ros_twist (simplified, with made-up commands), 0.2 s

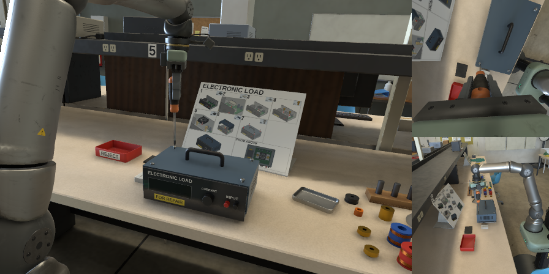R 525 -49 266, 0 0 -100, -94 -33 0, 31. Base. Camera -194 -362 388, 91 28 -30, 31 -95 6

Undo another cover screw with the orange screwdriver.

twist: {linear: {x: -0.006, y: 0.001, z: 0.000}, angular: {x: 0.00, y: 0.00, z: -2.23}}
gripper: {position: 0.022}
cmd_vel: {linear: {x: 0.000, y: 0.000}, angular: {z: 0.00}}
